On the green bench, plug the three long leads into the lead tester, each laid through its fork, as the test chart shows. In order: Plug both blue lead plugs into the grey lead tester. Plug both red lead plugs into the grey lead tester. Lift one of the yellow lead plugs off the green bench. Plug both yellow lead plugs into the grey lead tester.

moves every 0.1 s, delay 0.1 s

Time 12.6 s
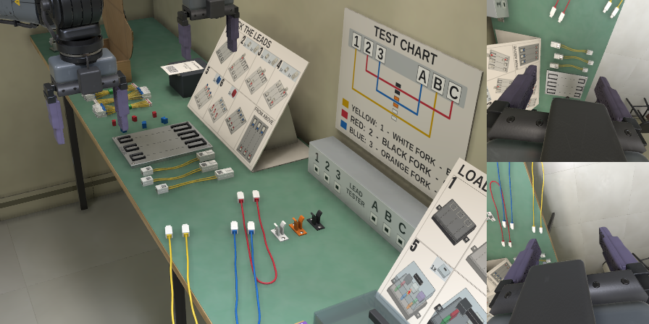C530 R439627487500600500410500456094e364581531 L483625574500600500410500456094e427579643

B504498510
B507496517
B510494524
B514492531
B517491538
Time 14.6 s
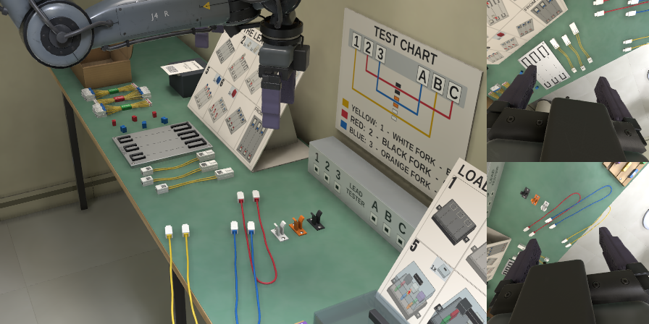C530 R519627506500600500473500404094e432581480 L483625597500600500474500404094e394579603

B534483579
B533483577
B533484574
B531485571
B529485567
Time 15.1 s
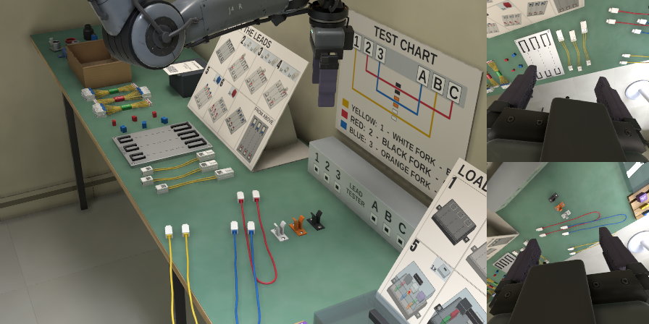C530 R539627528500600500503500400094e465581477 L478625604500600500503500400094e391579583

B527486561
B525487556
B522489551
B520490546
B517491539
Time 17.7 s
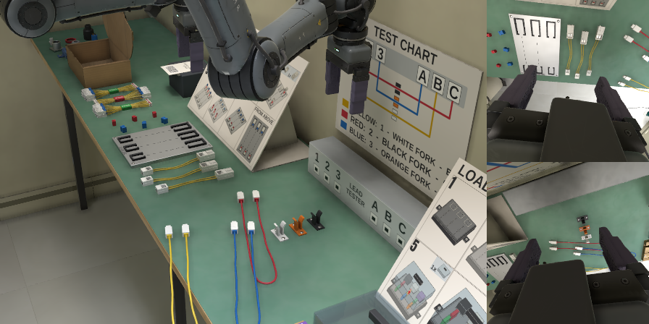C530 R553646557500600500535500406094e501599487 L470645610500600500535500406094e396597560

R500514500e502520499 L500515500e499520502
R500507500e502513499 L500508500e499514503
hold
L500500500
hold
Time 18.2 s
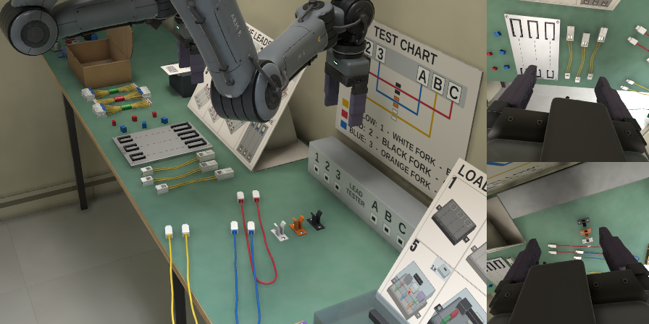C530 R553653558500600500535500406094e502607487 L470652610500600500535500406094e396605561

R500501500
R500501500500500500460
R497504498501498498460
R492508496502494496460
R486513492502490494460
R483517490504488492460
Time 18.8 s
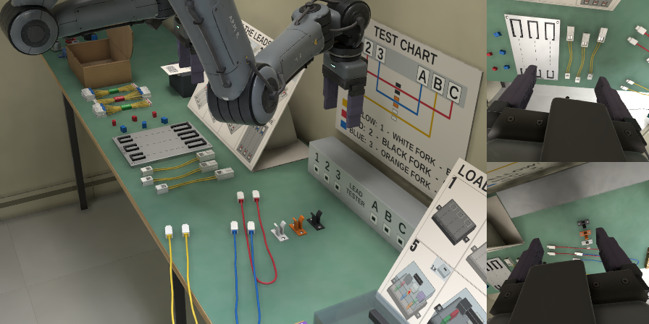C530 R551655557503600501539500408077e500609484 L470652610500600500535500406094e396605561

R480519489504486492463
R478519489503485493500
R478518489502484495500
R477517487500483497500
R477516487499483498500
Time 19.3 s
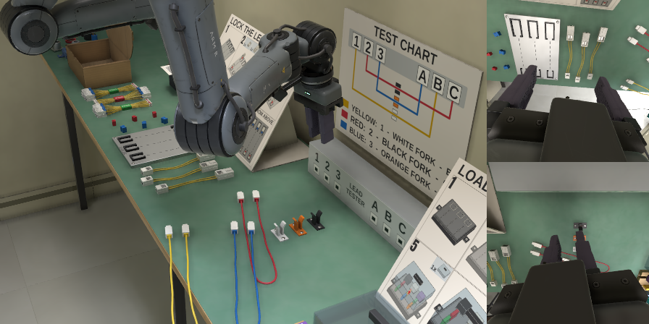C530 R540664551514599510562498422026e487614470 L470652610500600500535500406094e396605561

R477516488498484498500
R477516488498484498500
R477516487499484498500
R476516487499483498500
R476517487499483498500
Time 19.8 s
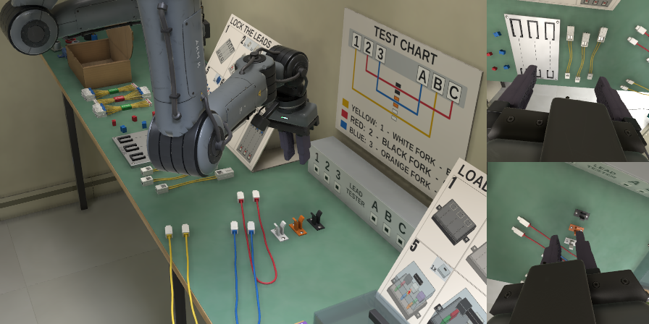C530 R528673544515598512583494445026e479615458 L470652610500600500535500406094e396605561

R477517488499483498500
R477518488499483498500
R477522488499483500500
R477527488500483503500
R479530489500484505500
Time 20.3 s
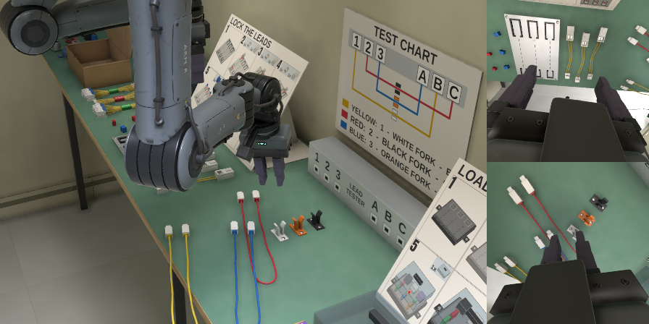C530 R515683537514598514596490476026e472614448 L470652610500600500535500406094e396605561

R481531490499485506500
R485526492499488505500
R489518494499492504500
R494509497500496503500
R499503499
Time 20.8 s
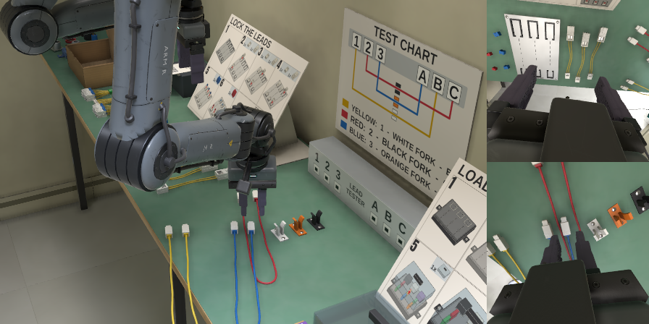C530 R505698533501599515600499500026e463614449 L470652610500600500535500406094e396605561

hold
hold
R501508501
R501516503
R501518503
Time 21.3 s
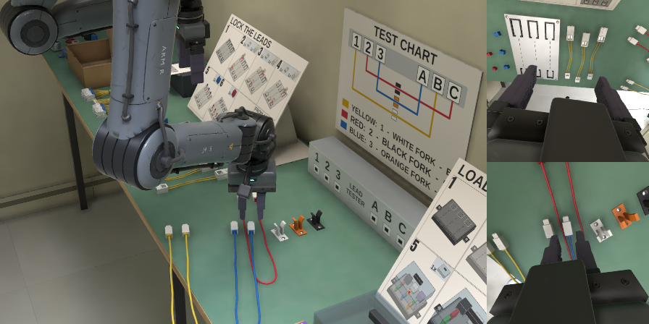C530 R505700532500599515600500501026e463614450 L470652610500600500535500406094e396605561

R500516501
R500514500e501501507
R500511500
R500506500
hold
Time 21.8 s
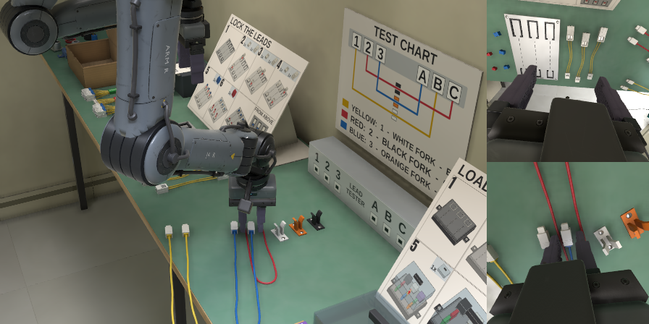C530 R505708533499599515600500501026e465614454 L470652610500600500535500406094e396605561

hold
R500500500500500500474
hold
hold
hold
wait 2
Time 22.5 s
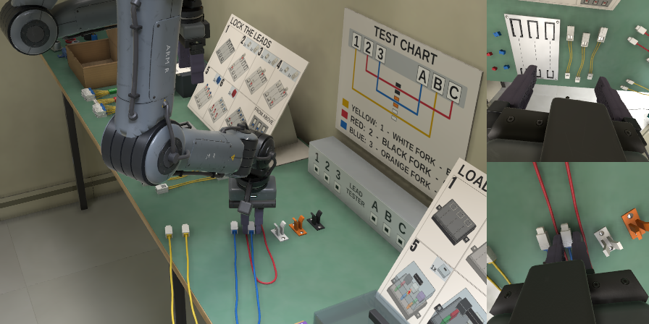C530 R505709533500599515600500501016e465614454 L470652610500600500535500406094e396605561

hold
hold
R500493500 L503503497501495499460
R500485501 L506507494502489498460
R500479500 L508510491502486497460
R500476499 L510511491503483497500
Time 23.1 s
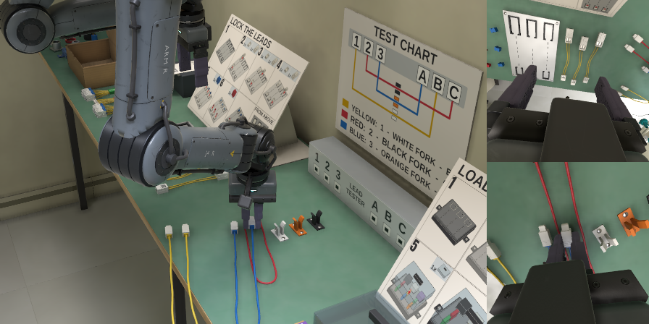C530 R505705533500599515600500501014e464614453 L472654609502600502545501411087e394605561

R502475497499501500500 L511511490503482497460
R504475495499503500500 L511511490503482497460
R507475491500505500500 L511512490504482497500
R509477487500507500500 L511512490504482497500
R511481485499509500500 L510511490504482497500
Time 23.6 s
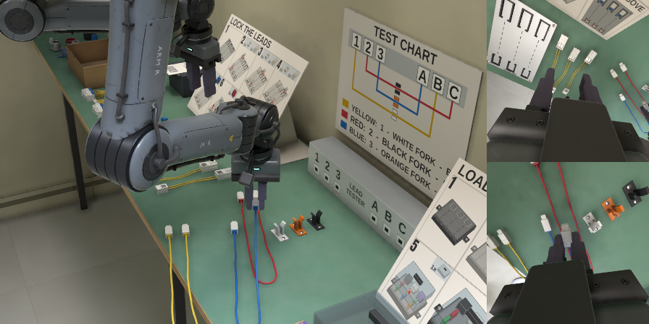C530 R507691530501599515600500496014e461613448 L478661603505599510573503431034e389603575

R513484482499511500500 L511511490504482497500
R514486481500511500500 L510511490504482498500
R513487480499511500500 L510511490503481499500
R514486481499511500500 L509511490504481499500
R515486480499511500500 L510512489504482499500
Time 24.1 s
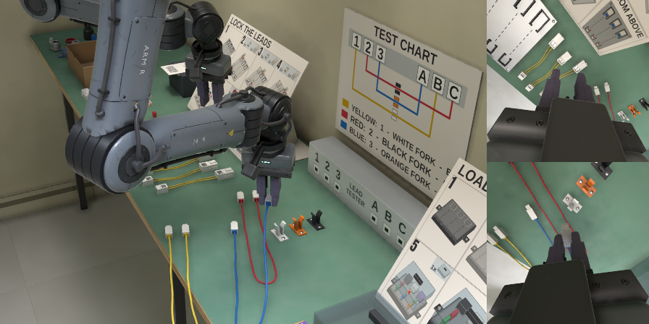C530 R514682520504599513597500475014e455611445 L483667598503598520592505461026e395602603

R514486481500511500500 L509513488504482500500
R513487480499512500500 L509514482503481500500
R514487480499512500500 L511517473502482500500
R514486481499511500500 L511521463501485500500
R514486481499511500500 L510522454499489499500
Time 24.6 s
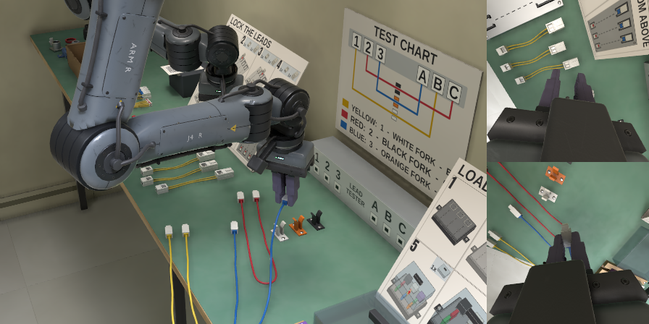C530 R522674509506599511589500455014e450610444 L489676587496596527600506495026e414604614

R513487480499511500500 L509522451498493498500
R513487480500511500500 L507522449497497498500
R513486481500511500500 L506521449496499498500
R513486481499511500500 L506520449496499498500
R513487482499510500500 L507520449496500498500
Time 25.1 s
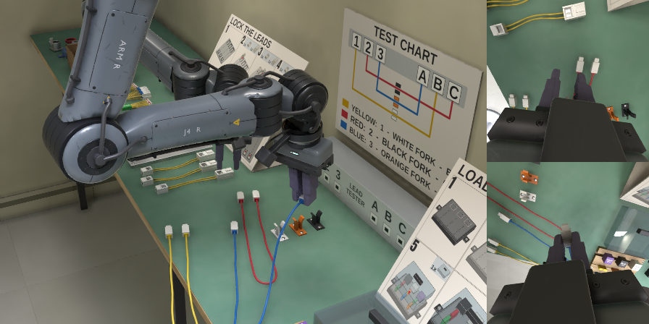C530 R529667498508599509578500437014e446609448 L493688560496597522600503504026e427612600

R512489484499509500500 L507520449495500498500
R509492488500507501500 L505519452496500498500
R506494491500505500500 L504516461497500498500
R504496494500503500500 L504511473497500499500
R502498497499502500500 L501505487
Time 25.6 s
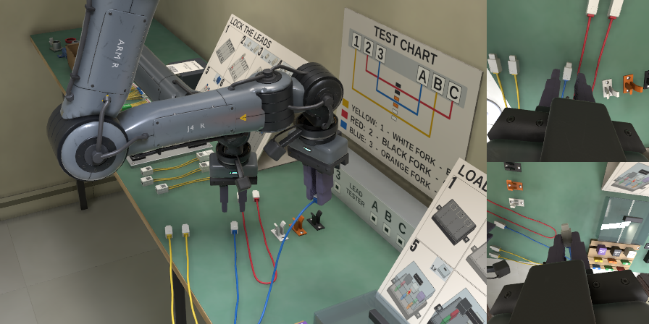C530 R534662491509599508568500427014e446609450 L496698535499599516600500504026e432615579

L500501496
L500500501
hold
L500501500
L500508501
L501516501
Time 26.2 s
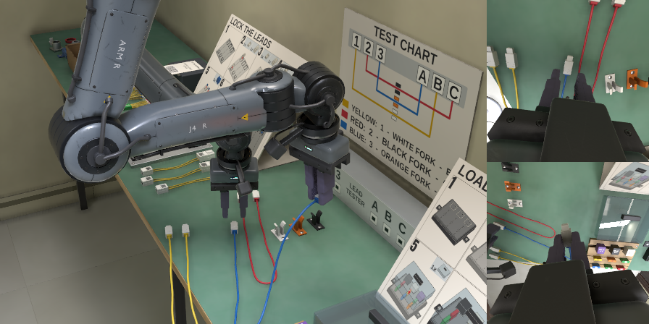C530 R534661491509599507567499426014e447609449 L496699533499599515600500504026e432615575

L501519501
L501517501
L501514501500500499500
L500511500
L499507500
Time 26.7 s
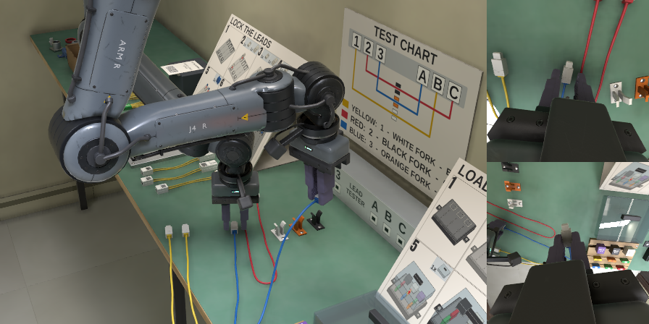C530 R534661491509599507567499426014e447609449 L496708534499599515600500504026e431615570

L500502500
hold
L500500500500500500474
hold
hold
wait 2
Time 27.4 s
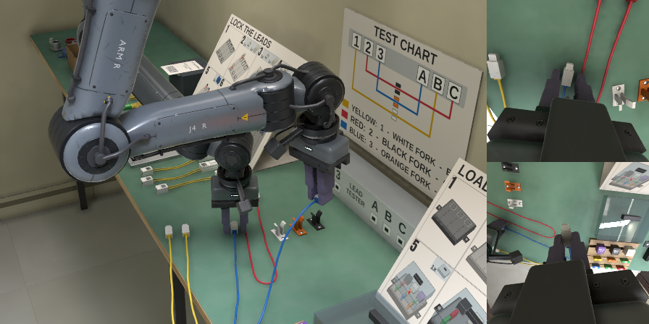C530 R534661491509599507567499426014e447609449 L496709534500599515600500504020e431615569

hold
hold
hold
R502496504501501498500 L500487500
R505492509503502496500 L501473502500502500500
R507488515504503495500 L505466509501506500500
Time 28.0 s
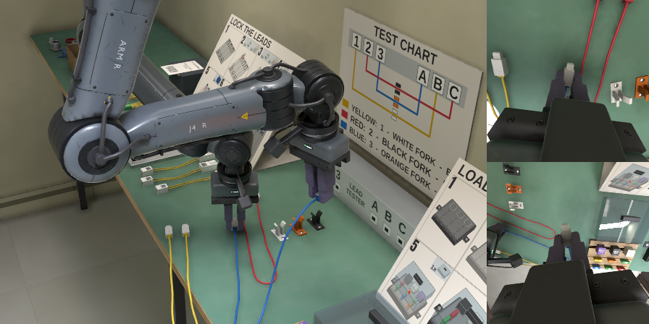C530 R535660492511599508566498425014e447609449 L496705534500599514600499504014e431615570

R509484519505504493500 L508463516501510500500
R513481520505505491500 L511461521501514500500
R513480522506506490500 L512461524501517501500
R514479524506506490500 L514462527501518501500
R513479524506506490500 L515462527501518500500
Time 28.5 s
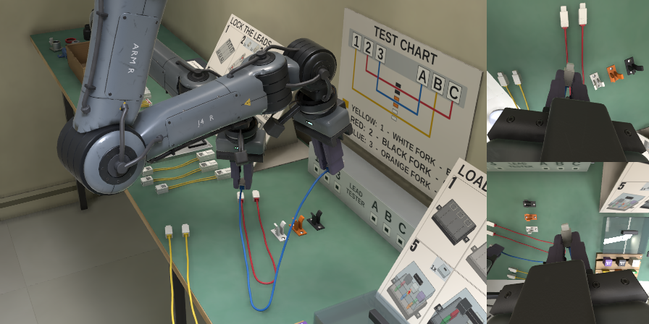C530 R541651503527595515559496419014e453610442 L502685544504599515598499480014e434615588

R513478524506506490500 L515461527502518499500
R513478523505506490500 L516461526503518499500
R514479523505506490500 L519463524506516498500
R516481519505505491500 L522465521509514496500e521488530
R518487514505504494500 L522466520510514494500e524485530
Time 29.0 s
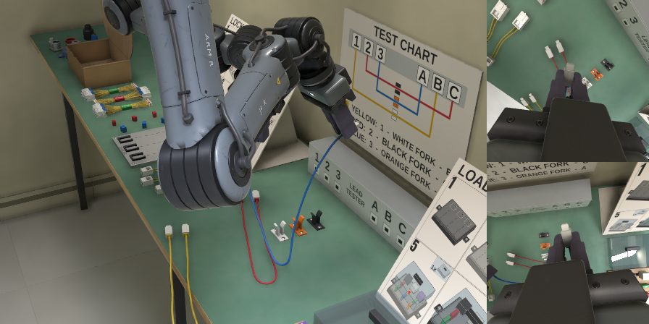C530 R549639515547586519547493412014e489604421 L511664557513597520586499449014e438610605

R520493509504503497500 L521467520510513493500
R519498504503502499500 L521468519510513493500
R519501499502501499500 L523467517509513493500
R518503496502500500500 L523467516509513492500
R517503496 L523469516508513491500
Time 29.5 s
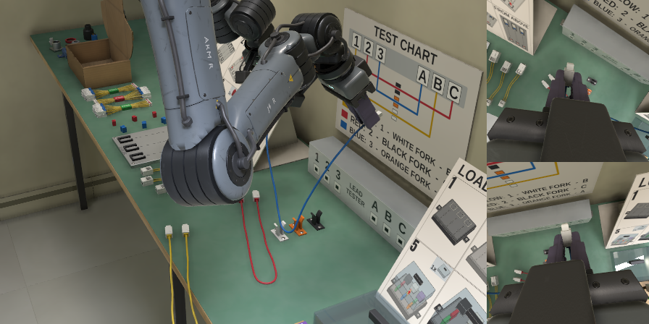C530 R559637517552583522544497410014e489607427 L523645567533589532570500429014e451601621

R515503497502500501500 L523478517506515493500
R516502496 L524489515504516495500
R512504497501500500500 L520499511502514498500
R509503499 L517504509500512499500
R506502501 L513506506500508499500
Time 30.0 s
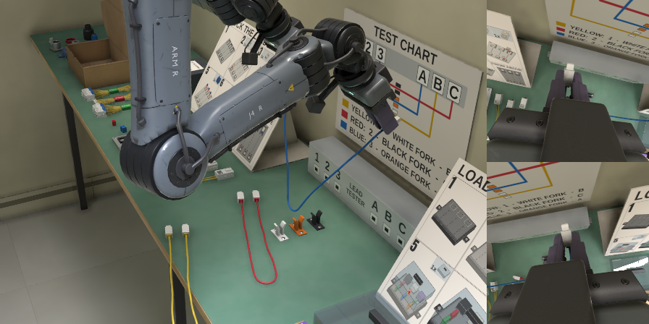C530 R567639516551583525544500410014e473613443 L536638575549583528549500413014e451596628

R505501503 L509505505500504499500
R505501503 L508503504
R503501501 L505503503
R502501501
L501500501
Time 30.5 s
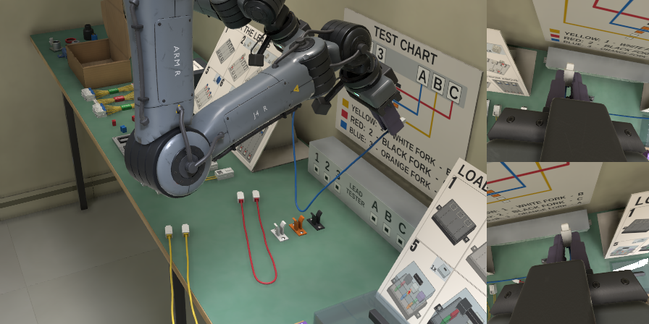C530 R569640517551582525544500410014e475614445 L540640577551582524544500410014e445600624

R500500500
hold
hold
hold
L500500500
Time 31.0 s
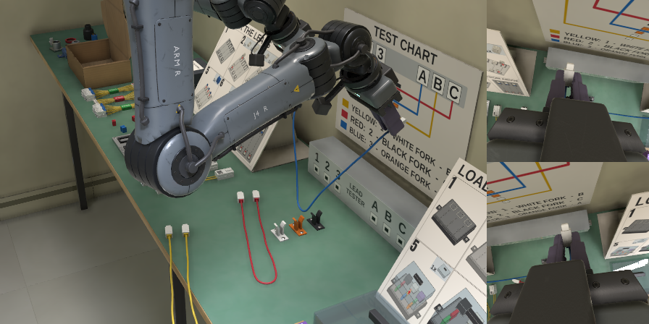C530 R570640517551582525544500410014e475614445 L540640577551582525544500410014e445600624

hold
hold
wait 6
R500501501 L500501500
R499503501 L499502501
R499503501 L499503501
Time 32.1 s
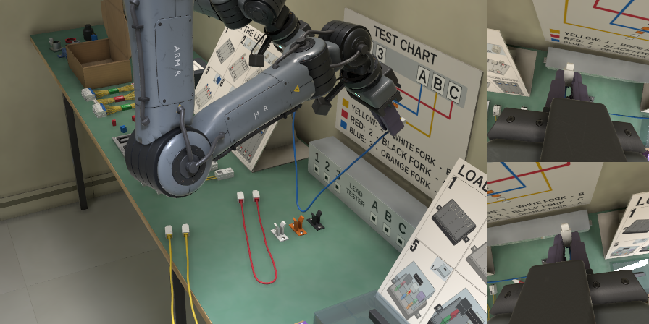C530 R570640517551582525544500410014e475614445 L540640577551582525544500410014e445600624

R499503501 L499503501
R499503501 L499503501
R499503501 L499503501
R499504500 L499504501
R500505501 L499505501
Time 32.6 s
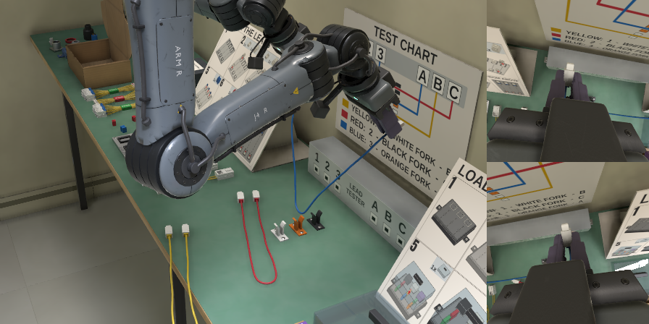C530 R569642517551582525544500410014e475614444 L539642578551582525544500410014e444600625

R500506501 L499507501
R500508500 L500509500
R499509500e495501504 L501509499
R499509500e495501504 L500508499
R500510500e497500501 L500510501
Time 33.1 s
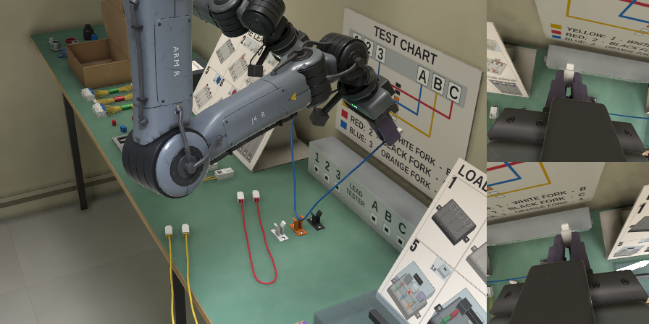C530 R569646518551582525544500410014e474614445 L539646578551582525544500410014e444599625

R501513499e498500500 L500513500
R500519498499500502500e496501504 L499519500499500502500
R500527495498500505500e496501509 L497526502498500504500
R501536491496500508500e497502515 L494536504496500508500
R501543488495500511500e501503520 L492543506494500511500
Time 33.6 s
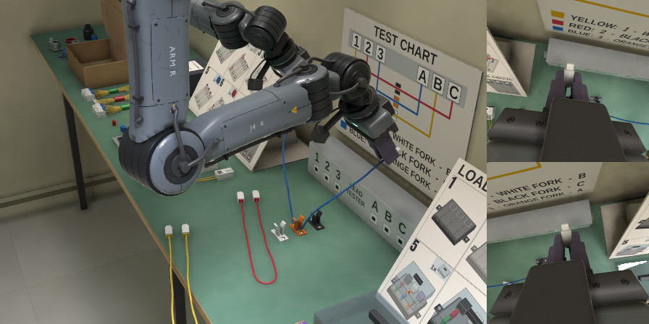C530 R569657516547585523544500410014e472614447 L538657579547585523544500410014e441602621

R500547487494500513500e506503521 L491547506494500513500
R500547488493500513500e512502519 L492547504494500512500
R497545499494500511500 L498545496494500511500
R492543511495500510500 L504544486495500511500
R488537523496500508500 L512537475496500509500
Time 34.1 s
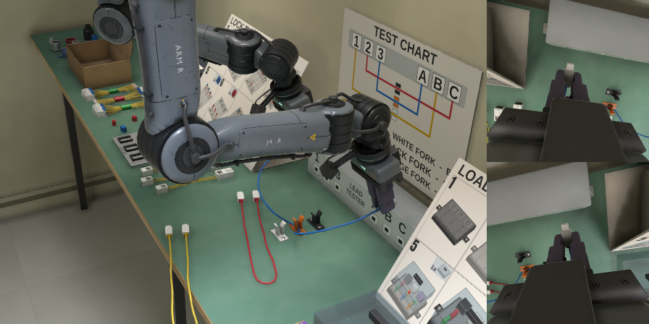C530 R568683513526596513544500410014e477615458 L535683579526596512544500410014e434613598

R486531531497500506500 L517531469497500506500
R485528532497500505500 L517528469497500505500
R486527529497500505500 L515527472498500504500
R491524521498500504500 L511523480498500503500
R494519512 L506519488499500502500
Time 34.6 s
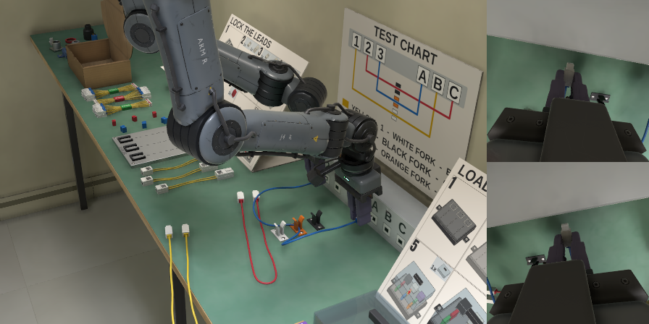C530 R561700528515599507544499410014e487614469 L544700563515599507544500410014e453613584

R496511505500500501500 L501512494499500501500
hold
R500500501
hold
R501500501 L501500501
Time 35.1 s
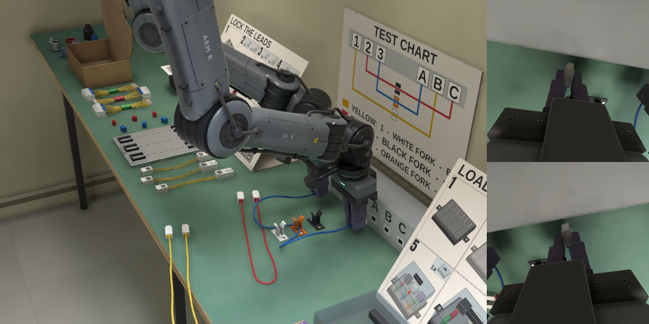C530 R560704530513599506544500410014e489614473 L544704561514599506544500410014e458612580

R506500503 L507500503
R511499506 L513499506
R511499506 L513499506
R507500504 L509500505
R505500502 L505500502
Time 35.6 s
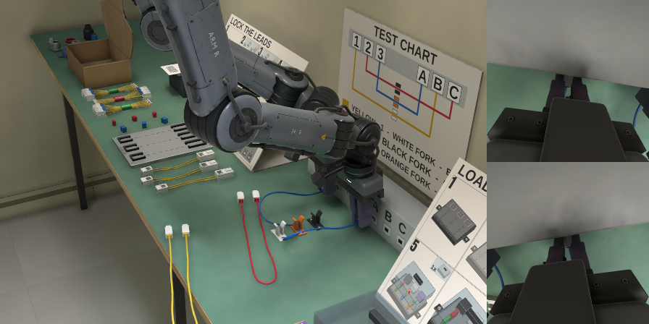C530 R564704532514599506544500410014e492613475 L549704564514599506544500410014e462610580

R505499503 L505499502
R508499504 L508498504
R510498505 L510498505
R512497507 L512497506
R515496509 L515496507
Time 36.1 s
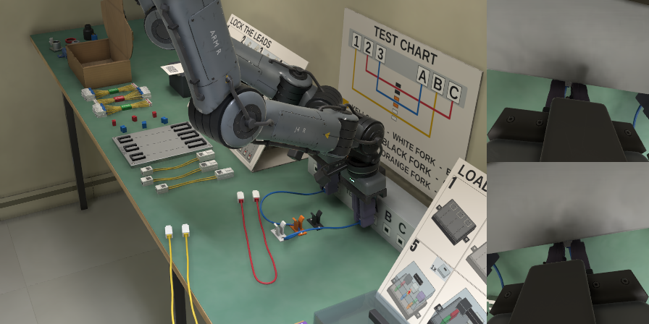C530 R565704532512599505544500410014e495612477 L550704564512599506544500410014e465609580

R517496509 L516496508
R518496509 L517495509
R514495508 L514495507
hold
R510497506 L510497505
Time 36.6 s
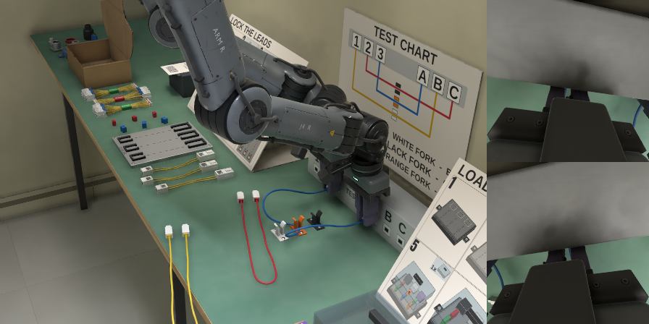C530 R566704533511599505544500410014e498611479 L551704565511599505544500410014e468608579

R506499504 L506499503
R502500502 L502500501
R499501500 L499501500
L499501499
hold
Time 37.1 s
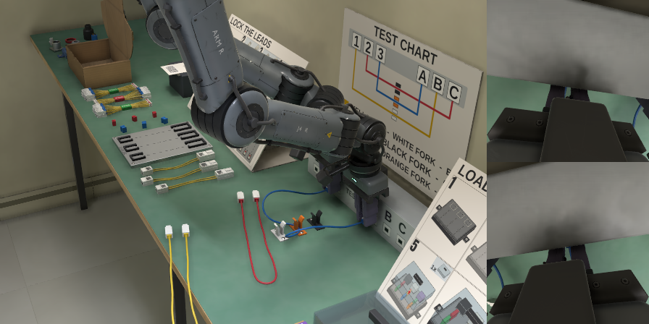C530 R566704533514599506544500410014e495612477 L551704565514599506544500410014e465609580

hold
R499501500500500500512 L499501500500500500512
R500501500
hold
L500500500
hold
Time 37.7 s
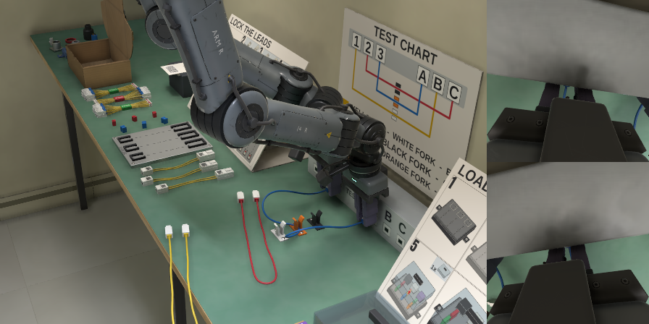C530 R566704533514599506544500410017e495612477 L551704565514599507544500410026e465609580

hold
hold
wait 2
R500488500500497500500 L500488500500498500500
R500474500500495500500 L500475500500495500500
R499464500500493500500 L499464500500492500500
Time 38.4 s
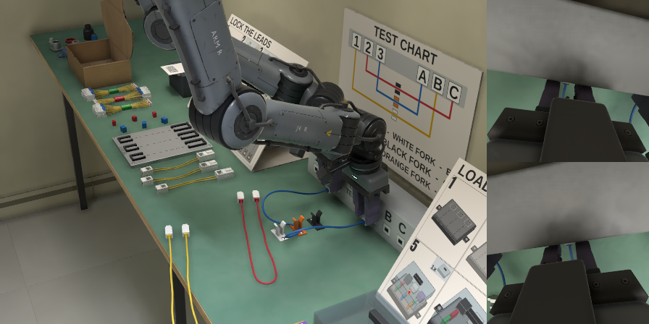C530 R566700533513599507547500411026e494612476 L551700565514599507546500411026e464610580

R497460501500490500500 L496459502500490501500
R489465506500486500500 L485464509500487501500
R479475511500484500500 L474472518501484500500
R471488515500483500500 L463483525501483500500
R468497517500483500500 L459492527500483500500
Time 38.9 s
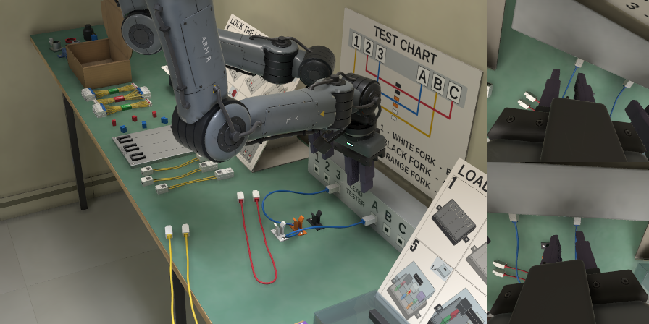C530 R559683537512599510566500425026e488614470 L544682570512599510565500424026e451613583

R467500518500483500500 L457495528501482500500
R466500518500482500500 L457495529501482501500
R467500518500482500500 L458495529501483501500
R466500517500483500500 L458494528501483500500
R466500517501483500500 L458494528501483500500
